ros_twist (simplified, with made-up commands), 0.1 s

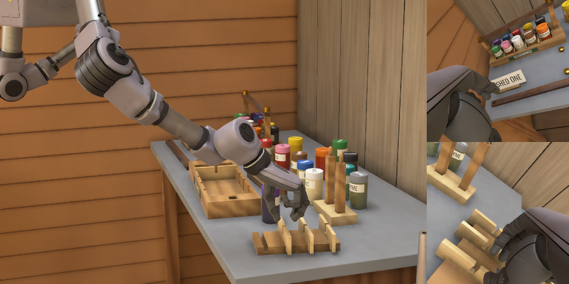R 302 -625 82, 4 -2 -100, 88 -48 5, 23, tips 15 28 124, 22 66 125, 5 66 125, -11 40 66, -27 38 59. L 385 300 266, 0 0 -100, -100 0 0, 96, tips 15 12 123, 26 -105 124, 5 -106 125, -16 -106 122, -40 -102 103. Base. Camera -602 -1616 588, 56 79 -24, 81 -59 -3

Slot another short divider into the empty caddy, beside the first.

right_twist: {linear: {x: 0.001, y: -0.003, z: -0.009}, angular: {x: 0.00, y: 0.00, z: 0.00}}
right_gripper: {position: 0.023}
right_thumb: {thumb_x: 0.000, thumb_y: 0.000, thumb_z: 0.000}
right_index: {index_x: 0.000, index_y: 0.000, index_z: 0.000}
right_middle: {middle_x: 0.000, middle_y: 0.000, middle_z: 0.000}
right_ring: {ring_x: 0.000, ring_y: 0.000, ring_z: 0.000}
right_little: {little_x: 0.000, little_y: 0.000, little_z: 0.000}
left_twist: {linear: {x: 0.000, y: 0.000, z: 0.000}, angular: {x: 0.00, y: 0.00, z: 0.00}}
left_gripper: {position: 0.096}
left_thumb: {thumb_x: 0.000, thumb_y: 0.000, thumb_z: 0.000}
left_index: {index_x: 0.000, index_y: 0.000, index_z: 0.000}
left_middle: {middle_x: 0.000, middle_y: 0.000, middle_z: 0.000}
left_ring: {ring_x: 0.000, ring_y: 0.000, ring_z: 0.000}
left_little: {little_x: 0.000, little_y: 0.000, little_z: 0.000}
cmd_vel: {linear: {x: 0.000, y: 0.000}, angular: {z: 0.00}}
